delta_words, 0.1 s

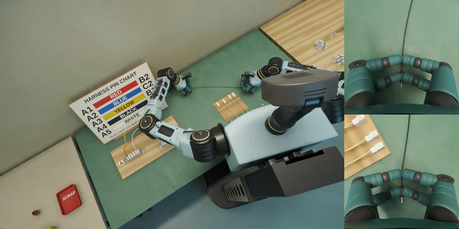R 290 1049 598, -53 85 -1, -2 0 100, 0, tips 19 -6 110, 19 7 110, -19 7 110, -19 -7 110. L -19 1049 613, 53 85 9, 17 0 -99, 0, tips 19 6 109, 19 -7 110, -19 -7 110, -19 7 110. Base. Camera 1056, -11 92 39, 99 12 0

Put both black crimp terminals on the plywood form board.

R right 0t500500498i500498497m500499498r500501498 L right 0t500500498i500502498m500501498r500499498 B500500500
